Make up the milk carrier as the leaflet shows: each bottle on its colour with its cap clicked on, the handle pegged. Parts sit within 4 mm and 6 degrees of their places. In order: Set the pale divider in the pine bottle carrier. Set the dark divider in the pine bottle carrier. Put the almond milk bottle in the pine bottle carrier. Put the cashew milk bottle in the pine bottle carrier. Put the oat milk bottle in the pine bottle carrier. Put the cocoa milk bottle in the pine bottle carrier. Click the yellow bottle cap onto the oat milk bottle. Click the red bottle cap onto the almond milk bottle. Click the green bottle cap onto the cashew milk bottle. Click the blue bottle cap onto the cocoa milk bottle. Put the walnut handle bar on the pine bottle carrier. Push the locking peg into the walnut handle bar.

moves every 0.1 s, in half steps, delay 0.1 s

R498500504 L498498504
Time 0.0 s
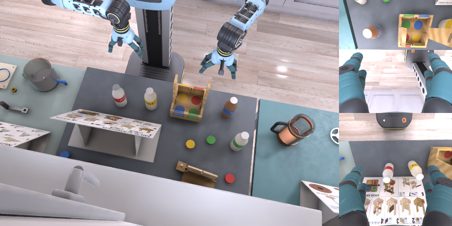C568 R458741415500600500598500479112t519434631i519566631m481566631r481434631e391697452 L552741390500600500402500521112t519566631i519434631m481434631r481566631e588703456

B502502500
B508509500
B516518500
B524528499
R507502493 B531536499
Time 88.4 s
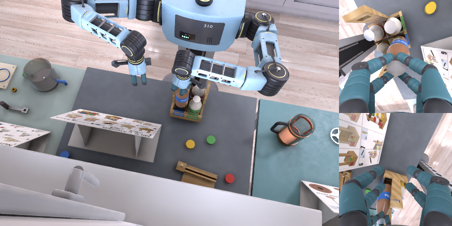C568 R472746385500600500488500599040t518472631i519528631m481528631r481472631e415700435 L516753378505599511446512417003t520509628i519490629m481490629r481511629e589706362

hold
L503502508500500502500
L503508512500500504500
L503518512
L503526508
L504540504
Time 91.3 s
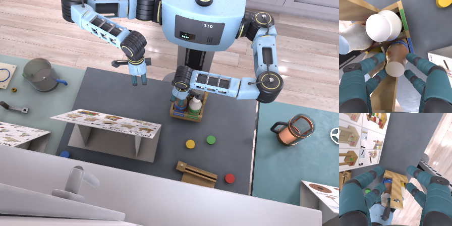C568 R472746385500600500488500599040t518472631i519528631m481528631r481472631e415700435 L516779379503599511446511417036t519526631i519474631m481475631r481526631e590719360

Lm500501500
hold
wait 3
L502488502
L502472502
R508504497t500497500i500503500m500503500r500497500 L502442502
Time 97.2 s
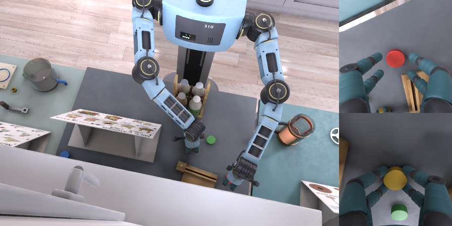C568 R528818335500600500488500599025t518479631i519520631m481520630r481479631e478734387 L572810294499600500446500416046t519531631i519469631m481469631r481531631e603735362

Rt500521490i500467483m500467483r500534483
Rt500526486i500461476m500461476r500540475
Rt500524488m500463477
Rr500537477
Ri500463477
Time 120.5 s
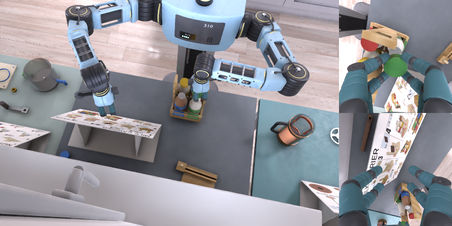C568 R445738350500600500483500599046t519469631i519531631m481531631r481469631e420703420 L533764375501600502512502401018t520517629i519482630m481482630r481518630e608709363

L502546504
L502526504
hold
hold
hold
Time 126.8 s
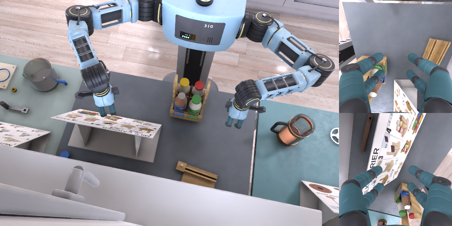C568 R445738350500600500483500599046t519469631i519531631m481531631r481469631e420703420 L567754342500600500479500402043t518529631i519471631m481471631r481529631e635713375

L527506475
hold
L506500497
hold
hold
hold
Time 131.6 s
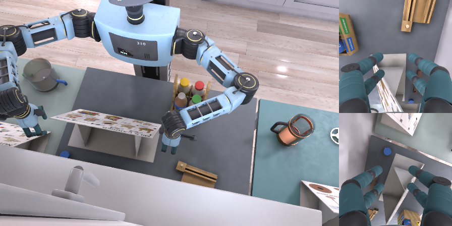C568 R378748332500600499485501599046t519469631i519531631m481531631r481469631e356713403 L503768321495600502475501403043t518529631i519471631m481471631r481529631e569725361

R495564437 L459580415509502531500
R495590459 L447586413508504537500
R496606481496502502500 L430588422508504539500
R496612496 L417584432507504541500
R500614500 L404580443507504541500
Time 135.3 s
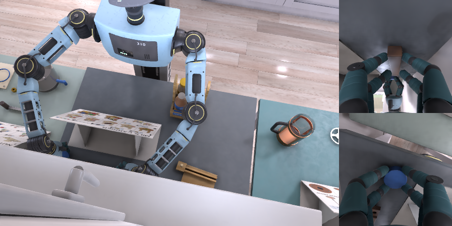C568 R379818322510599503488498599019t520482630i519518631m481517630r481482631e363740393 L447814300439578517474500404019t518516631i519481631m481491629r481510629e527754350

Lt500480491i500530485m500517490r500483490
Rm500464478 Lt500482492i500529485m500515491r500485491
Li500528486m500515492r500485492
Lm500514492r500486492
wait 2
R502480502 L512494501t500483493
R502458502 L525490497
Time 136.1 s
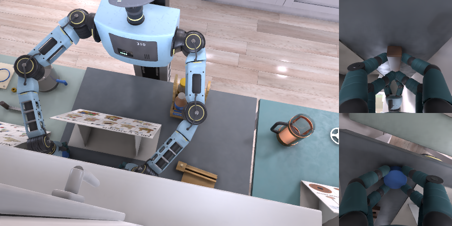C568 R379817322510599503488498599018t520483629i519518630m481517630r481482631e362740393 L447814300439578517474500404018t518515630i519481631m481495627r481506627e528754350

R500426502500500502500 L543490493r500486493
R500400504498500504500 L560492489i500527487m500513493r500487493
R497382506495498509500 L574496484
R495374506493498511500 L583498481
R493372505492498513500 L583498481
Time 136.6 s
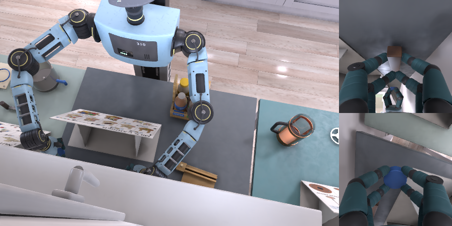C568 R379798322506600500487501599018t520483629i519518630m481517630r481482630e358732396 L459813297439578517474500404018t518515630i519481631m481495627r481506627e535754350

R495370506492500513500 L576498483
R495370506e502442502 L564500487
R499370506e506446501 L553502490t500484493i500526487m500512493
R500370504t498521490i501463475m501464477r501538475 L539506492
R501372506 L527506495t500488495i500520491m500509495r500491495
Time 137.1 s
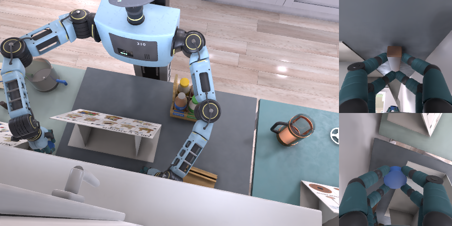C568 R378773322500600496487504599018t520483629i519518630m481517630r481482630e357722399 L471813294439578517474500404018t518515630i519481631m481495627r481506627e540753351

R503372508 L514504500t500496499i500507498m500503499r500497499
R508376517i501463476m501464478r501538475 Lt500501500i500499500m500499500r500501500
R522392537502504500500 Lt500503500i500497500m500497500r500503500
R542414559502512500500 Lt500505500i500496500m500495500r500505500
R566444574504522500500i501463476m501464478r501538475 Lt500511500i500491499m500485502r500514502
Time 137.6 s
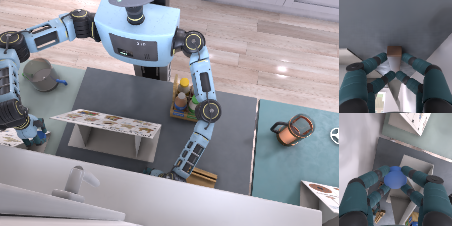C568 R380747327500600496490504599018t520483629i519517630m481517630r481482630e359712400 L474814293439578517474500404025t518519630i519478631m481492627r481509627e541754351

R586470578504532498500i501463475m501464477r501538475 Lt500508500i500493500m500484503r500515503
R598486578504538498500i501463475m501464477r501538475e496484514 Lt500505500i500497500m500486503r500513503
R604494578506540497500i501463476m501464478r501538475e499484512 L502496502r500508502
R606498579506540497500i501463476m501464478r501538475 L502482502m500495501r500505501
R606500579506538497500i501463476m501464478r501538475 L502466502498500498500t500502501i500499500m500495501r500505501
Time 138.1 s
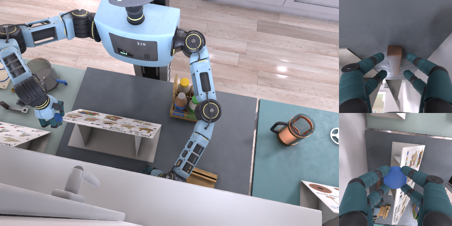C568 R400742343499600498515502599018t520483629i519517630m481517630r481482630e357708404 L474814293439578517474500404038t518527630i519473631m481475630r481525631e541753351

R604508574504538496500i502463476m502464478r501538475 L502462502495498487500
R603516566502538498500i502463476m502464478r502538475 L500470504493498477500
R592520557502534498500i502463476m502464478r502538475 L500482504490498465500i500499500
R579520547502530498500t498521491i502463476m502464478r502538475 L500488504489500458500
R558516537502522496500i502463476m502464478r502538475 L500492504489500456500
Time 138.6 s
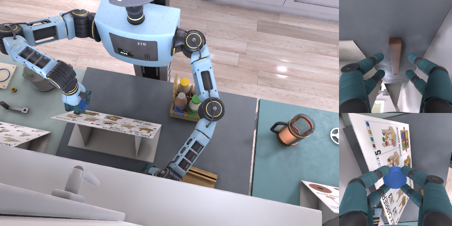C568 R420745356499600499540501592018t520483629i519517630m481517630r481482630e360705402 L474809294453588512475500403041t518529631i519471631m481471631r481528631e543748350

R541512527502516496500i502463476m502464478r502538475 L500494504489500458500
R522508517t498521490i502463475m502464477r502538474 L500494504490498463500
R511504509i502463475m502464477r502538474 L500494504491498469500
Ri502463475m502464477r502538474 L500496502493500477500
Ri502463476m502464478r502538475 L500496504494500483500
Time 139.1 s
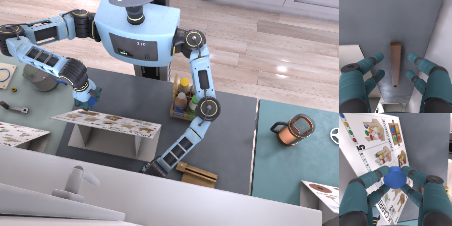C568 R425747359500600500546500589019t520483629i519517630m481517630r481482630e362705400 L475808294477597505475500403041t518529631i519471631m481471631r481528631e538742348

Ri502463476m502464478r502538475 L502498502497500490500
Ri502463476m502464478r502538475
Ri502463475m502464477r502538474
Ri502463475m502464477r502538474
Ri502463475m502464477r502538474
Ri502463476m502464478r502538475
Ri502463476m502464478r502538475 L500504504
Ri502463475m502464477r502538474 L500518504
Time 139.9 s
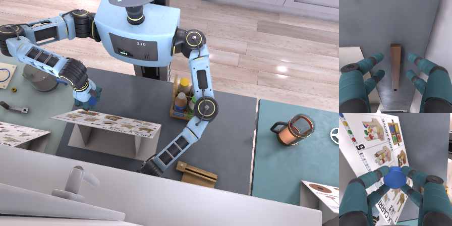C568 R425747359501600500546499589019t520483629i519517630m481517630r481482630e362705400 L475808294481598504475500403041t518529631i519471631m481471631r481528631e537742347

Ri502463475m502464477r502538474 L500532504
Ri502463475m502464477r502538474 L500542502
Ri502463476m502464478r502538475 L500542502t500497499i500503499m500503499r500496499
Ri502463476m502464478r502538475 L500534502500500500500t500492498i500511498m500511498r500489498
Ri502463475m502464477r502538474 L500524502t500497499i500504499m500504499r500495499
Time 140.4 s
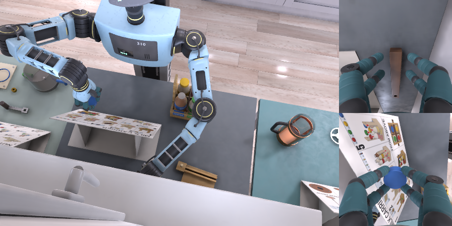C568 R425747359501600500546499589019t520483629i519517630m481517630r481482630e362705400 L475815294482598505475500403038t518527631i519473631m481473631r481527631e535745348

Ri502463475m502464477r502538474 Lt500493499i500511498m500511498r500489498
Ri502463475m502464477r502538474 Lt500503501i500496501m500496501r500504501
Ri502463475m502464477r502538474 Lt500503501
Ri502463475m502464477r502538474 Lt500492501i500497501m500502501r500503501
Ri502463475m503464477r502538474 Lt500492501i500499501m500507501r500501501
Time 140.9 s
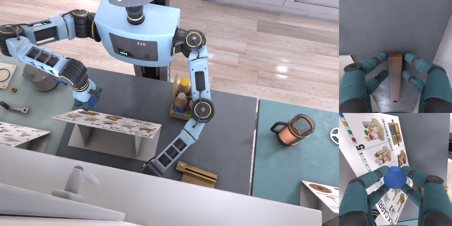C568 R425747359501600500546499589019t520483629i519517630m481517630r481482630e362705400 L475817294481598505475500403033t518525631i519476630m481476631r481524631e534746348

Ri502463475m503464477r502538474 Lt500494498i500512497m500512497r500488497
Rt498521491i503463475m503464478r502538474 Lt500485493i500529489m500526489r500470488
Ri503463475m503464478r503538474 Lt500476487i500540478m500536478r500459477
Ri503463475m503464478r503538474 Lt500481491i500530485m500529484r500468484
Ri503463475m503464477r503538474 Lt500484492i500527487m500526486r500472486
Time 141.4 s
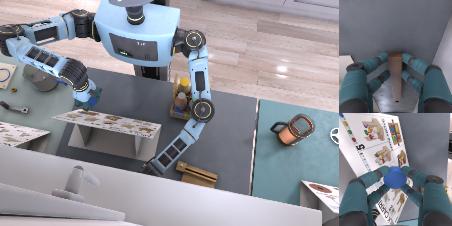C568 R425747359501600500546499589019t519482629i519517630m481517630r481482630e362705400 L475817294481598505475500403018t518516629i519482629m481484630r481517630e534746348

Ri503463475m503464477r503538474 Lt500484493
Ri503463475m503464477r503538474
Ri503463475m503464478r503539474
Ri503463475m503464478r503539474
Ri503463475m503464478r503539474
Ri503463475m503464478r503539474 L502496502
Ri503463475m503464478r503539474 L510486501
Ri503463475m503464478r503539474 L518472498
Ri503463475m503464478r503539474 L537452494e527472497
Ri503463475m503464478r503539474 L554438488
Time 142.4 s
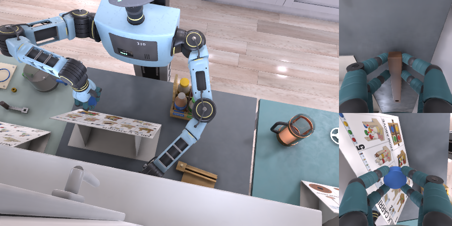C568 R425747359501600500546499589019t519482629i519517630m481517630r481482630e362705400 L477814293482598505475500403018t518516629i519482630m481484630r481518630e537744348

Ri503463475m503464478r503539474 L576430485
Ri503463475m503464478r503539474 L592430484t500482492i500531484m500530483r500468483
Ri503463475m503464478r503539474 L604434486t500479490i500535480m500534480r500464479
Ri503463475m503464478r503539474 L612440489502498500500t500477488i500538477m500537476r500461476
Ri503463475m503464478r503539474 L616444493
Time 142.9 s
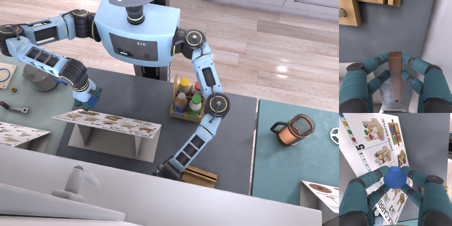C568 R425747359501600500546499589019t519482629i519517630m481517630r481482630e362705400 L496800289481598504475500403017t518516629i519483629m481484630r481517630e550737350

Ri503463475m503464478r503539474 L617448499
Ri503463475m503464478r503539474 L616450507
Ri503463475m503464478r503539474 L617452515
Ri503463475m503464478r503539474 L614450527
Ri503463475m503464478r503539474 L608448539
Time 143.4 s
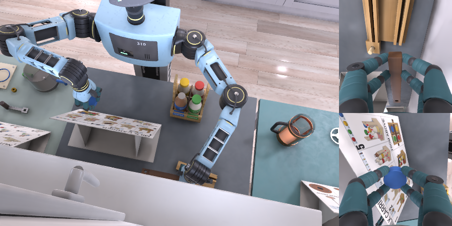C568 R425747359501600500546499589019t519482629i519517630m481517630r481482630e362705400 L521790291481598504476500403017t518516629i519483629m481484630r481517630e565733357

Ri503463475m503464478r503539474 L599444554
Ri503463475m503464478r503539474 L587440566500498500500
Ri503463475m503464478r503539474 L572434579
Ri503463475m503464478r503539474 L556432591
R498498504498500502500i503463475m503464478r503539474 L537430597
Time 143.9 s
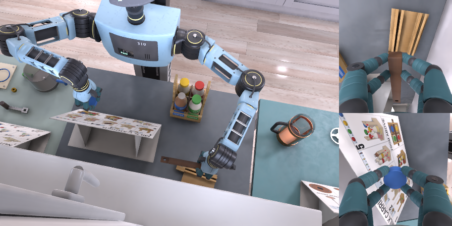C568 R425747359501600500546499589019t519482629i519517630m481517630r481482630e362705400 L539777304481598503477499403017t518516629i519483629m481484630r481517630e581730372

Ri503462475m503464478r503539474 L521432597
Ri503462475m503464478r503539474 L508440589
R498500502i503463475m503464478r503539474 L501450577
Ri503463475m504464478r503539474 L497462560
Ri503462475m504464477r503539473 L495472542
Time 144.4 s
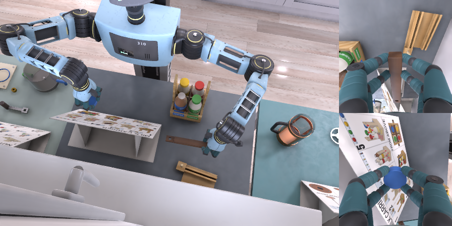C568 R425747359500600500546500589019t519482629i519517630m481517630r481482630e362705400 L542765321481598503477499403017t518516629i519483629m481484630r481517630e589728385

Ri503462475m504464477r503539473 L495484526t501478489r500462475
Ri503462475m504464478r503539473
Ri504462475m504464478r503539473 Lt500483493i500531483m500531483r500468482
Ri504462475m504464478r503539473 Lt500486494i500528486m500527486r500471485
Ri504462475m504464478r503539473
Ri504462475m504464478r503539473
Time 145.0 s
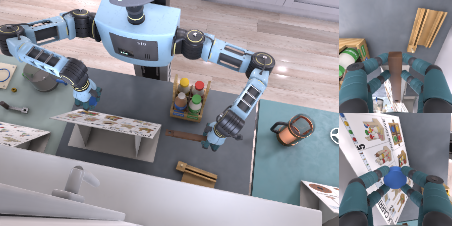C568 R425747359500600500546500589019t519482629i519517630m481517630r481482630e362705400 L541764324481598504477500403018t518516629i519483629m481484630r481517630e589728386

Ri504462475m504464478r504539473
Rt498520491i504462475m504464478r504539473
Ri504462475m504464478r504539473 L496498504
Ri504462475m504464478r504539473
Ri504462475m504464478r504539473
Ri504462475m504464478r504539473
Ri504462474m504464477r504539473
Ri504462474m504464477r504539473
Ri504462475m504464478r504539473
Ri504462475m504464478r504539473 B499503500
Ri504462475m504464478r504539473 B494510500
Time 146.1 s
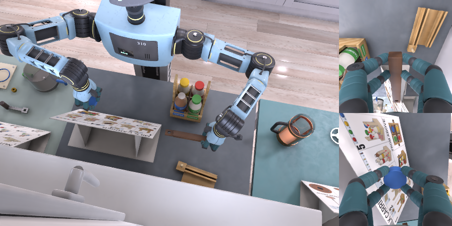C568 R425747359500600500546500589019t519482629i519517630m481517630r481482630e362705400 L541764324481598504477500403018t518516629i519483629m481484630r481517630e589728386

Ri504462475m504464478r504539473 B488521500
R507496505500500500500i504462475m504464478r504539473 B481533500
Ri504462475m504464478r504539473 B476543500
Ri504462475m504464478r504539473 L510500503t500486495 B471550500
Ri504462475m504464478r504539473 B468555500
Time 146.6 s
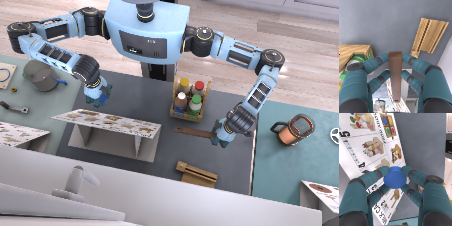C568 R441747364500600500546500589019t519482629i519517630m481517630r481482630e381705406 L557763330481598504477500403018t518516629i519483629m481484630r481517630e609728392

Ri504462475m504464478r504539473 B466559500
Ri504462475m504464478r504539473 B466559499
Ri504462475m504464478r504539473 B468557499
Ri504462475m504464478r504539473 B471552500
Ri504462475m504464478r504539473 B475545500
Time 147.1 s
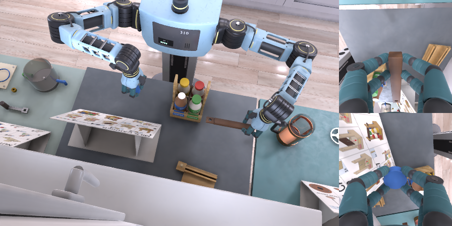C568 R474746374500600500546500589019t519482629i519517630m481517630r481482630e413705416 L589763339481598504477500403018t518517630i519483629m481484630r481517630e640728401

Rt497520492i504462475m504464478r504539473 B479535500
Ri504462475m504464478r504539473 B485525500
Ri504462475m504464478r504539473 B492513500
Rt498521491i504463475m504464478r504539473
Ri504463475m504464478r504539473
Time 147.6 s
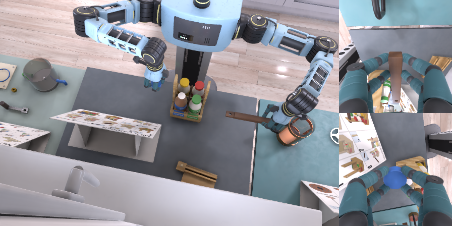C568 R489746379500600500546500589019t519482630i519517630m481517630r481482630e425705420 L605763344481598504477499403018t518517630i519483629m481484630r481517630e652728405

Ri504463475m504464478r504539473
Ri504463475m504464478r504539473
Ri504463475m504464478r504539473
Ri504463475m504464478r504539473
Ri504463475m504464478r504539473
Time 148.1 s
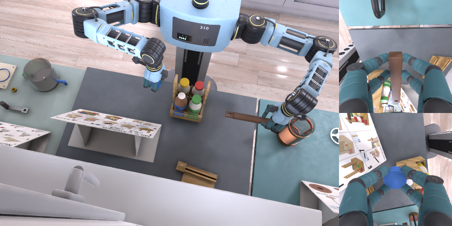C568 R489746379500600500546500589019t519482630i519517630m481517630r481482630e425705420 L604763344481598504477500403018t518517630i519483629m481484630r481517630e652728405

Ri504463475m504464478r504539473
Ri504463475m504464478r504539473
Ri504463475m504464478r504539473
Ri504463475m504464478r504539473
Ri504463475m504464478r504539473
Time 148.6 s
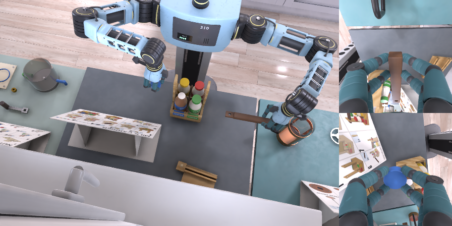C568 R489747379500600500546500589019t519482630i519517630m481517630r481482630e425705420 L604763344481598504477500403018t518517630i519483629m481484630r481517630e652728405

R500496502i504463475m504464478r504539473
R506484503500502500500i504463475m504464478r504539473
R518474504500506498500i504463475m504464478r504539473
R548478505498514496500i504463475m504464478r504539473
R578494507498522496500i504463475m504464478r504539473
R604512506497528494500i504463475m504464478r504539473
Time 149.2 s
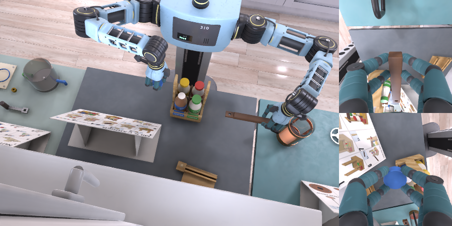C568 R492744379501600500549500587019t519482630i519517630m481517630r481482630e427703419 L604763344481598504477500403018t518517630i519483629m481484630r481517630e652728405

R614528507497532494500i504463475m504464478r504539473
R606552506497530494500i504463475m504464478r504539472
R586572506497524494500i504463475m504464478r504539472
R554590506499516494500i504463475m504464478r504539472
R526596505i504463475m504464478r504539473 Lt500486496r500470484
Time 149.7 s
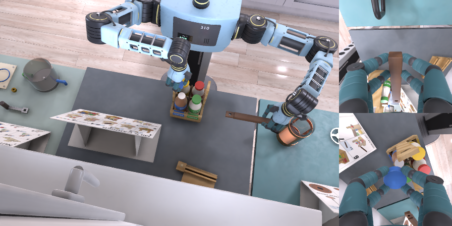C568 R515753379504600497567500575019t519482630i519517630m481517630r481482630e441701408 L604764344481598504477500403018t518517630i519483629m481484630r481517630e652728405

R506590505i504463475m504464478r504539473
R500576504498500498500i504463475m504464478r504539473
R498556504i504463475m504464478r504539473e499516494
R498540504i504463475m504464478r504539473
Ri504463475m504464478r504539473
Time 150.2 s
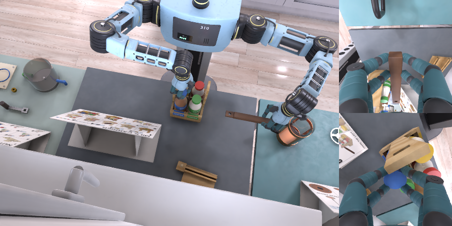C568 R517769379505600497568499573019t519482630i519517630m481517630r481482630e441706405 L604764344481598504477500403018t518517630i519483629m481484630r481517630e652728405

R498508504i504463475m504464478r504539473
Ri504463475m504464478r504539473
Ri504463475m504464478r504539473
Ri504463475m504464478r504539473
Ri504463475m504464478r504539473
Ri504463475m504464478r504539473
Ri504463475m504464478r504539473
R496500502i504463475m504464478r504539473
Ri504463475m504464478r504539473
Ri504463475m504464478r504539473
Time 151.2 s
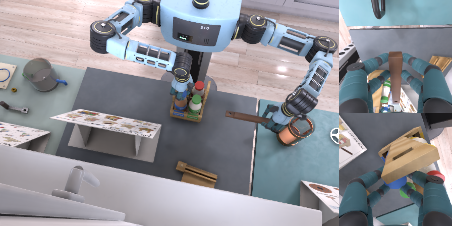C568 R516771380505600497568499573019t519482630i519517630m481517630r481482630e441707405 L604764344481598504477500403018t518517630i519483629m481484630r481517630e652728405

Ri504463475m504464478r504539473
Ri504463475m504464478r504539473
Ri504463475m504464478r504539472
Ri504463475m504464478r504539472
R498502504i504463475m504464478r504539473
R500506504i504463475m504464478r504539473
R500512502500500502500i504463475m504464478r504539473
R500514502i504463475m504464478r504539472
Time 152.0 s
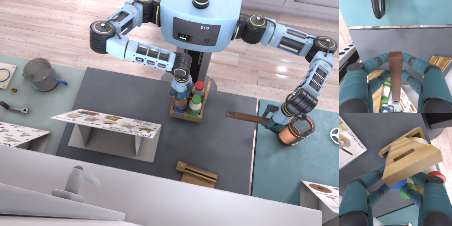C568 R516772380505600496568499573019t519482630i519517630m481517630r481482630e441707405 L604763344481598504477500403018t518517630i519483629m481484630r481517630e652728405

R500514502i504463475m504464478r504539472
R500514504i504463475m504464478r504539473
R498514504i504463475m504464478r504539473
R498514504i504463475m504464478r504539473
R498512502i504463475m504464478r504539472
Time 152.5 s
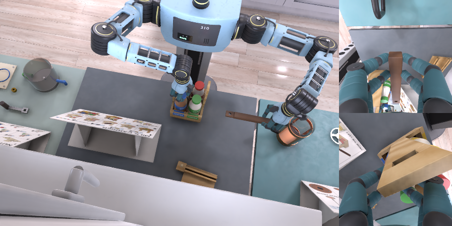C568 R516775380504600497568499573019t519482630i519517630m481517630r481482630e442708404 L604763344481598504477500403018t518517630i519483629m481484630r481517630e652728405

R498512502i504463475m504464478r504539472
R500514502i504463475m504464478r504539473
R500514504i504463475m504464478r504539473
R498514504i504463475m504464478r504539473
R498518502i504463475m504464478r504539472
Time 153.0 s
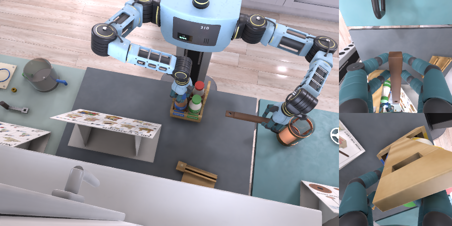C568 R517777380505600496568500573019t519482630i519517630m481517630r481482630e442709404 L604763344481598504477500403018t518517630i519483629m481484630r481517630e652728405

R498522502i504463475m504465478r504539472
R498500502500500500500t500524487i500464477m500464477r500537477
hold
hold
hold
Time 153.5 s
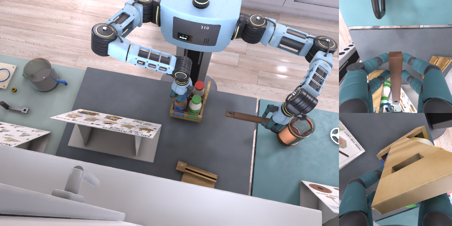C568 R517777379505600496568499573018t520483629i519517630m481517629r481482629e442709404 L604764344481598504477500403018t518517630i519483629m481484630r481517630e652728405

hold
Rt498522489
Rt499521490i500465478m500466479r500536479
Rt499511496i500481492m500482492r500519492
Rt500499500i500501500m500501500r500499500
Rt500498500i500502500m500502500r500498500
Rt500496500i500504500m500503500r500496500
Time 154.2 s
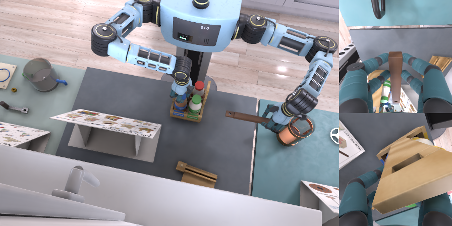C568 R517777380505600496568500573021t520482629i519519630m481518630r481481630e442709404 L604763344481598504477500403018t518517630i519483629m481484630r481517630e652728405

Rt499493500i500508500m500508500r500493500
Rt499490502i500509501m500510501r500491501
Rt499493502m500510501r500494501 Lm500526487r500469483
Rt499497501m500504501
Ri500501500
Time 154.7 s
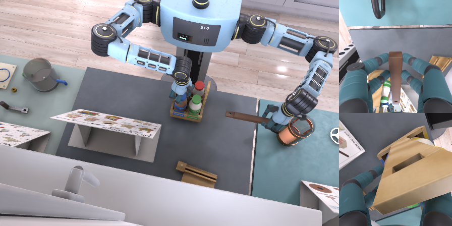C568 R516777380505600496568500573041t519471631i519529631m481529631r481472631e442709404 L604763344481598504477500403018t518517630i519483629m481484630r481517630e652728405

hold
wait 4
R498488502
R498472502t500501500i500499500m500499500r500501500
R498444502t500504500i500495500m500495500r500505500
R500418504
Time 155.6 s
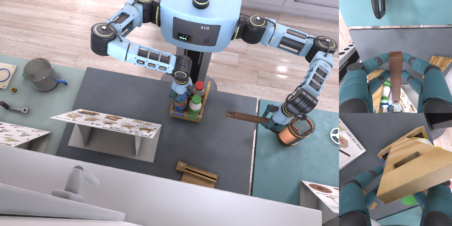C568 R516775379505600496568500573040t519472631i519529631m481529631r481472631e442709404 L604764344481598504477500403018t518517630i519483629m481484630r481517630e652728405

R500394502t500504500i500495500m500495500r500505500
R500380500t500501500i500498500m500498500r500502500
R498406478500508498500t500507498i500489497m500488497r500511497
R498460445496518496500t500500501i500499500m500499500r500501500
R497518415495526493500t500506498i500490497m500490497r500510497
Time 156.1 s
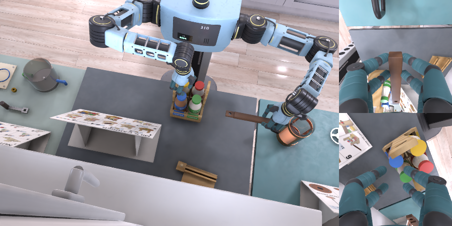C568 R516754376506600495571499570024t519479630i519519630m481519630r481481630e442701407 L604763344481598504477500403018t518517630i519483629m481484630r481517630e652728405

R497558401491530493500t500499501i500503501m500503501r500497501
R495574399491530493500
R495582399489532493500i500505502r500495502
R495582401489532495500
R497584399487532494500
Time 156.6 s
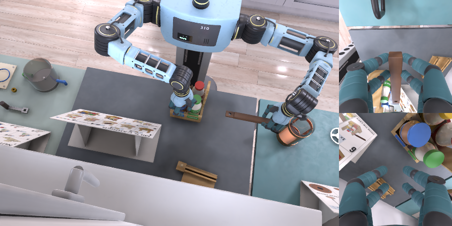C568 R516768355508599489585499553027t519478631i519521631m481521631r481479631e447709401 L604763344481598504477500403018t518517630i519483629m481484630r481517630e652728405

R497584399487532494500
R497584399487532494500
R497584399486532496500
R497584399484530496500
R497580403484530496500
